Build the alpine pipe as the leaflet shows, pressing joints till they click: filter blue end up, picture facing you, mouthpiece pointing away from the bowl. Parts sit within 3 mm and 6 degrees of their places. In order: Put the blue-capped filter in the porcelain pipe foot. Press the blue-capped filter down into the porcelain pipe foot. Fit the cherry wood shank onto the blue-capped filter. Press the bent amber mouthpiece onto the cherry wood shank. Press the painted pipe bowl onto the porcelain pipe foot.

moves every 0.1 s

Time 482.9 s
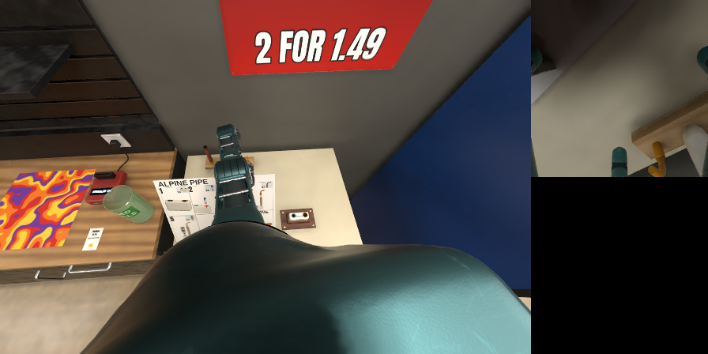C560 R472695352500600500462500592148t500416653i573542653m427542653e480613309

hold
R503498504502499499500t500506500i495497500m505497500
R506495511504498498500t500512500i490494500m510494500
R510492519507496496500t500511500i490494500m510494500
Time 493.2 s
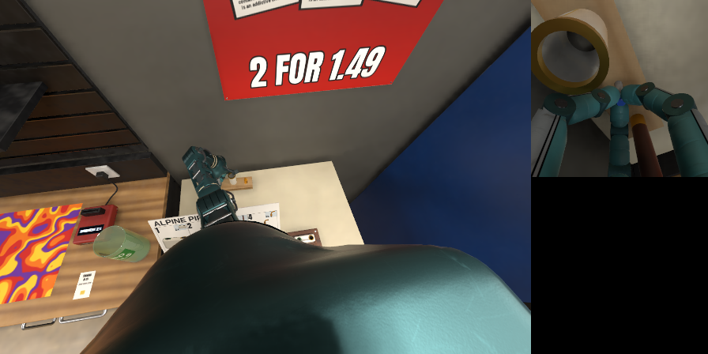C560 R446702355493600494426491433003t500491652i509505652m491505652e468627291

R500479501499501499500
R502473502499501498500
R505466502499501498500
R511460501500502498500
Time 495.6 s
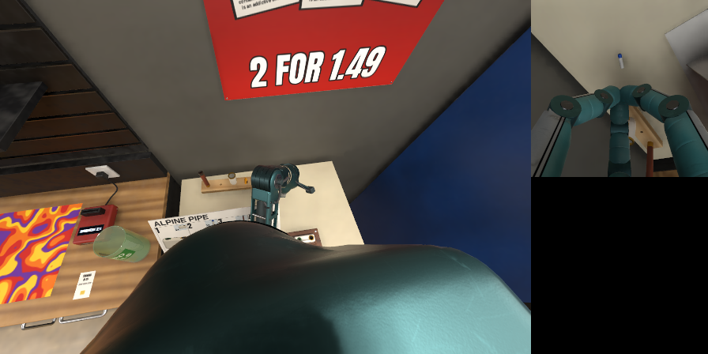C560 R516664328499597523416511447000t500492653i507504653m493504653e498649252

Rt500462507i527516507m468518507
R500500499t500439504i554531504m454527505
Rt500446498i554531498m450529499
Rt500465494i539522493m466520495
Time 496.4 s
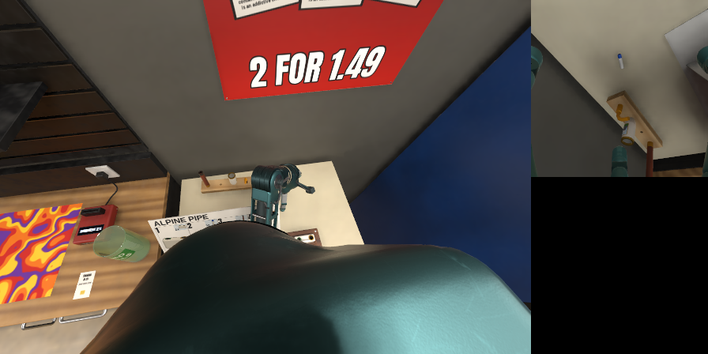C560 R516664328498597523416511447148t500416653i573542652m428542653e498649252

R503501501502505500500t500517500i493496500m506497500
R508503503503511501500t500514500i490494500m510494500
R512506504505516502500t500509499i491495500m509495500
R514507504506520502500t500503499i491495499m509495499
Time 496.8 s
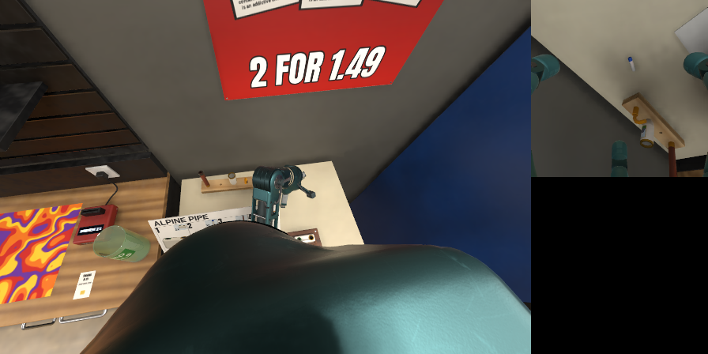C560 R519666329501596528409512460126t500431653i563536653m438536653e498649251

R515508504508523503500t500503499i491495499m509495499
R516509505509525504500t500504500i490494500m509495500
R517510505509527506500t500506500i489494500m510494500
R516511506509528508500t500507500i489494500m511494500
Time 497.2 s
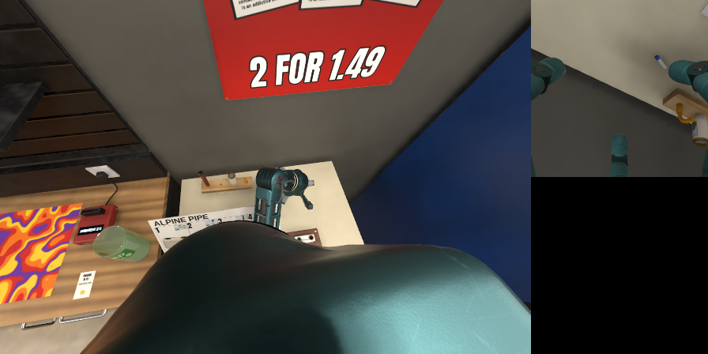C560 R527670332507592540400506502101t500438652i549528652m450529653e498649251

R515511506509528509500t500508500i489494500m510494500
R514511506509528511500t500508500i489494498m510494499
R512511506509527513500t500508500i490494493m510494494
R512511505509526514500t500508500i490494489m510494490
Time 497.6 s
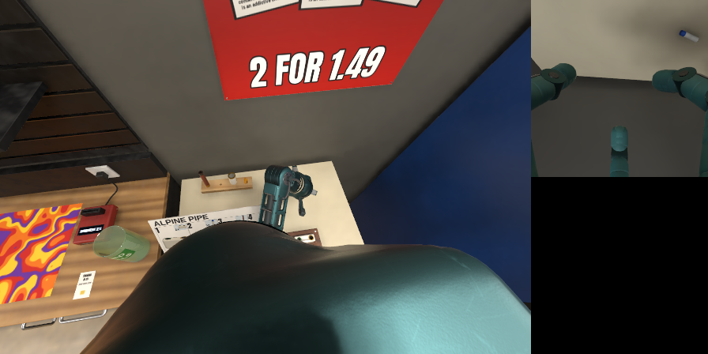C560 R533675334509587548410486542073t500448652i535520648m464521649e499649254

R511511505509526515500t500509500i489494487m511494486
R510511506509525516500t500512493i490494491m510494490
R509511506509524517500t500512489i491495495m509495494
R509512506509523518500t500511486i492495498m509495498
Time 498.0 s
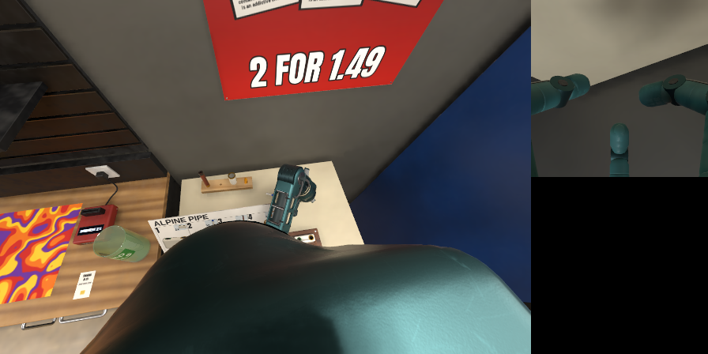C560 R537680337508582557438459567044t500463644i523513637m476514637e502648257

R507513507508523519500t500511490i495497499m505497499
R505513508507523519500t500509495i497498500m504498500
R504513509506524519500t500507498
R502514510505524519500t500505500
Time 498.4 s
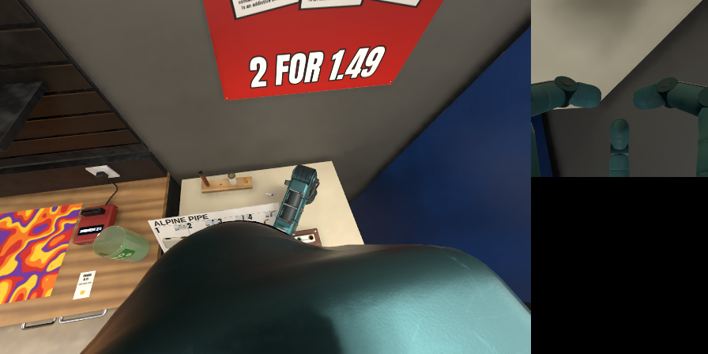C560 R539686341507577563479439577030t500474636i519511636m481511637e505647260

R499514511504524519500t500505500
R498514511503524520500t500503500i499499499m501499499
R497513510501524520500t500504498i496497497m505497497
R495512510499524520500t500500499i499499499m501499499
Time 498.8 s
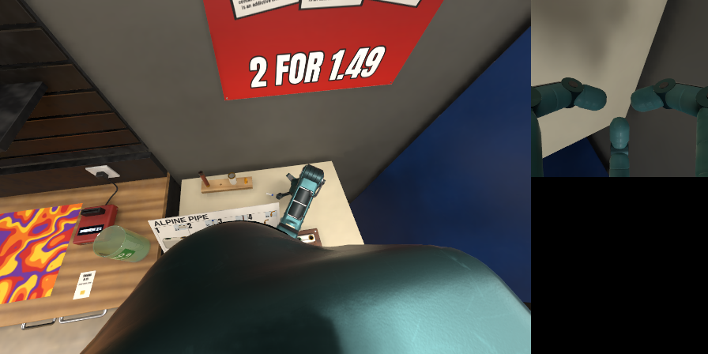C560 R538691345507577563520437575025t500478636i518510635m483510636e509646263

R494510510498522519500t500500501i501501501m499501501
R494509508496521518500
R494506507495518517500
R495504506495515514500
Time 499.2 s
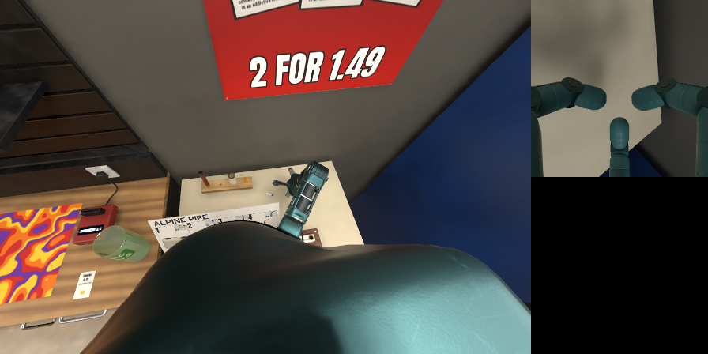C560 R535695349504582556561454564026t500478637i518511636m482511636e512643269

R497503504496511511500
R497502502497508508500
R498501501498504504500
hold
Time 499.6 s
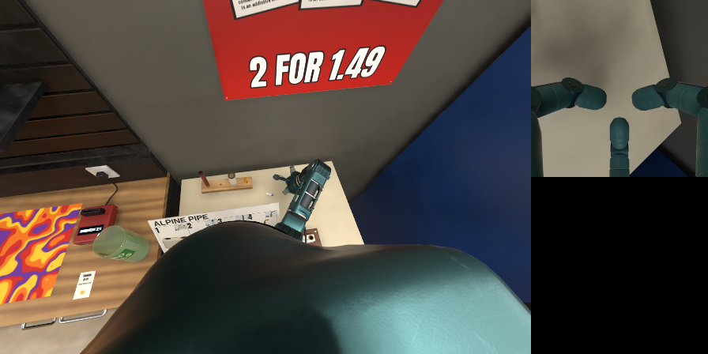C560 R534696350502585553572462559026t500478637i519511636m482511637e514642272

hold
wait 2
R499500501 B500500499
R498500501 B499500497
R498500502 B498500495
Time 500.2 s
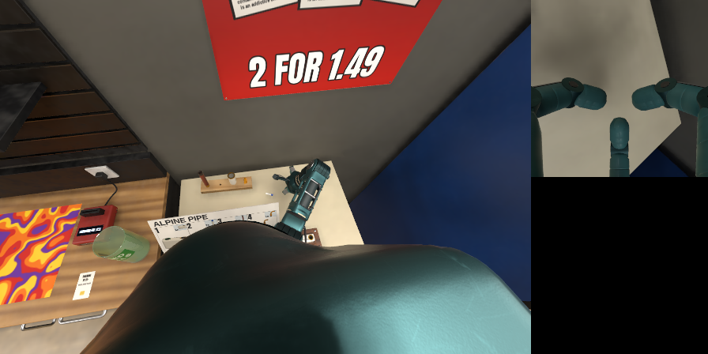C560 R534696350502585553572462559026t500478637i519511636m482511637e514641272

R497500502500499501500 B498500494
R496499503 B498500492
R494500503500499500500 B497500490
R492500504 B497500489
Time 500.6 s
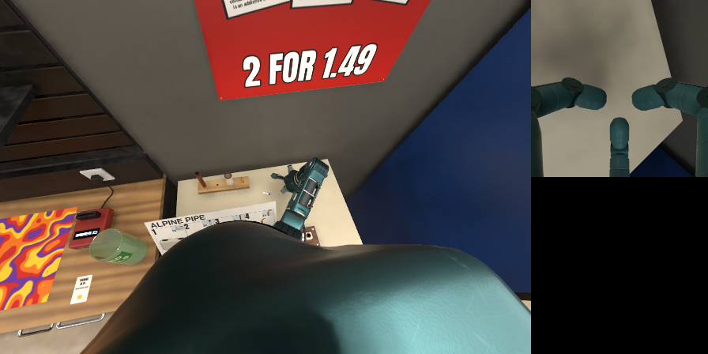C560 R531696352500585552571463560026t500478637i519511636m482511637e514641273

R491500505500498500500 B497500488
R489499506500497500500 B496500487
R488500507500497500500 B495500485
R487500507500498500500 B495500484
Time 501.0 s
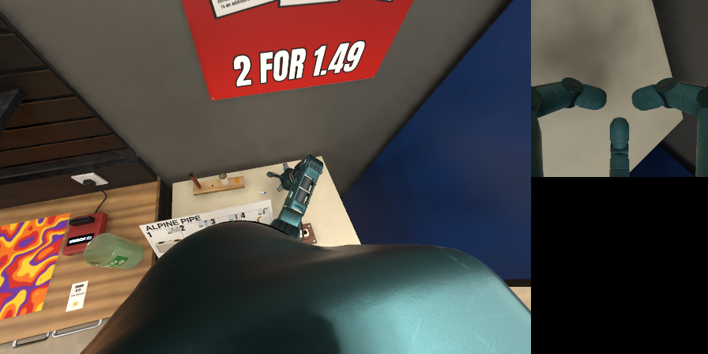C560 R527696354499585552569463562026t500478637i519511636m482511637e512641275

R486499507500497500500 B495500483
R484499507500497500500 B494500482
R482500507500497500500 B494500481
R481500507500496500500 B494500480
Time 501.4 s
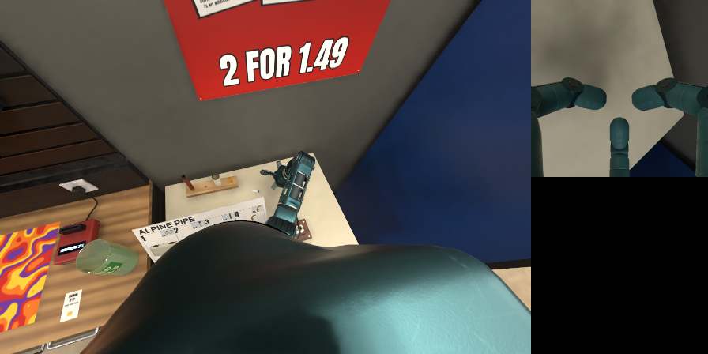C560 R519696358496585552566463565026t500478637i519511636m482511637e510640277

R480500507500496500500 B494500479
R480500508500496500500 B493500478
R479500508501496500500 B493500477
R478500508501496501500 B493500476
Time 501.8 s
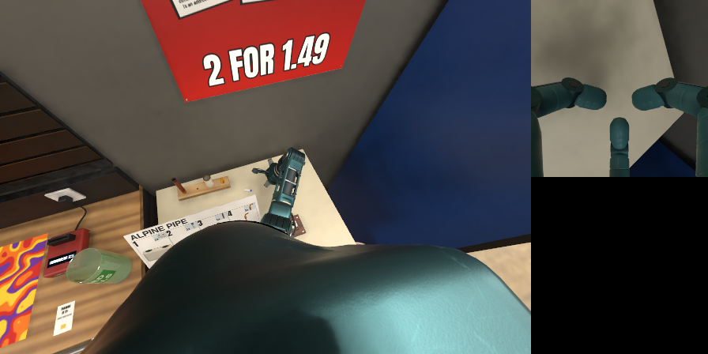C560 R510696361493585552562462569026t500478637i519511636m482511637e507640279

R477500507500496501500 B493500476
R476499507500495500500 B493500476
R475500506500495500500 B493500476
R474500507500495500500 B492500475
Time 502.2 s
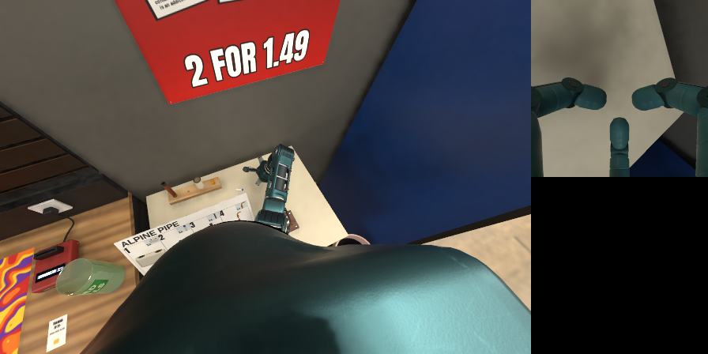C560 R499696364489585552557463573026t500478637i519511636m482511637e504639282

R474500506500495500500 B492500475
R474499505500495500500 B493500476
R474500505500495500500 B493500476
R474500505500495500500 B492500475
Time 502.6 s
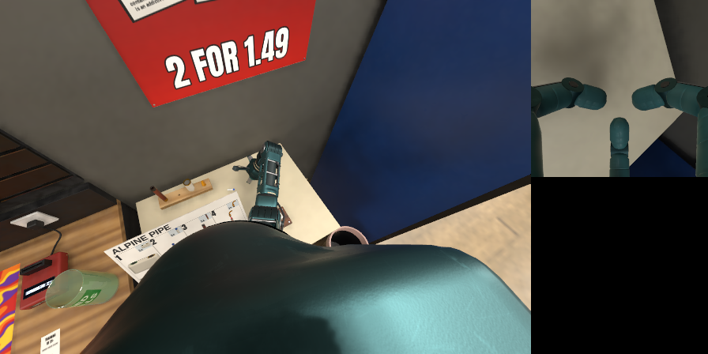C560 R488696366486585551551462577026t500478637i519511636m482511637e500637285

R474500504500496500500 B492500476
R474499503500496501500 B493500477
R474500502500495501500 B494500477
R475500502500495500500 B494500477
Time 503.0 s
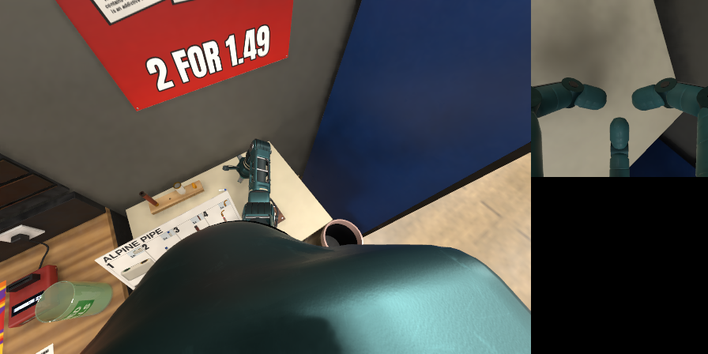C560 R476696368482585550546463581026t500478637i519511636m482511637e496636288

R476500502500495500500 B493500478
R476500502500496500500 B493500479
R477500500500496500500 B494500480
R478499499500496500500 B495500482
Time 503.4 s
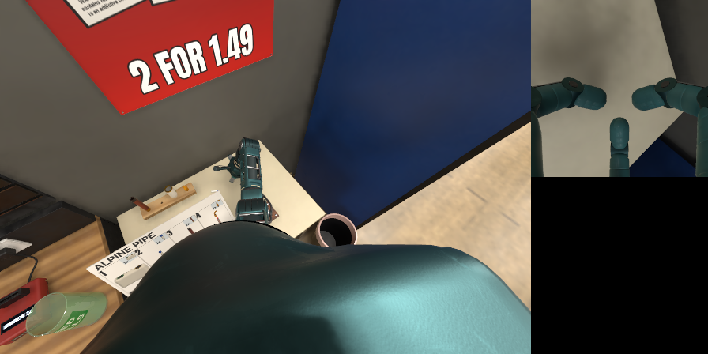C560 R466696368479585548541462583026t500478637i519511636m482511637e492634290

R478500500500496500500 B495500483
R479500500500496500500 B495500484
R481500499500496500500 B495500484
R483500498500497501500 B496500486
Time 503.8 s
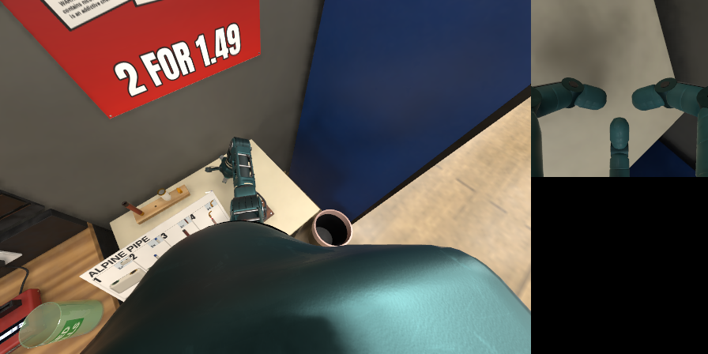C560 R458696368477585547536463585026t500478637i519511636m482511637e489633291

R484500499500497501500 B496500488
R485500499500497500500 B496500489
R486500498500497500500 B497500490
R488500498500498500500 B498500492
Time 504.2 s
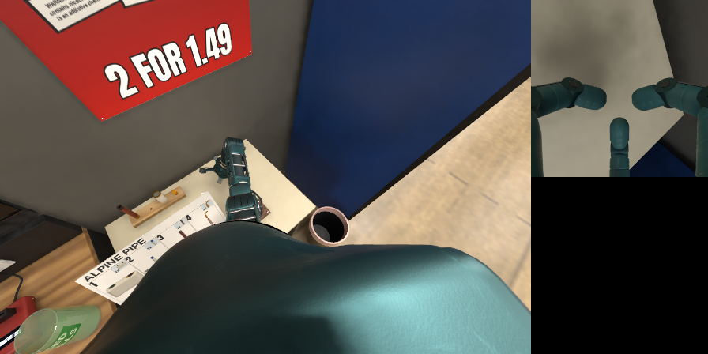C560 R451696367474585546532463587026t500478637i519511636m482511637e485631292

R490500498500498500500 B498500494
R491500498 B498500495
R493500498500499500500 B499500496
R495500499500499500500
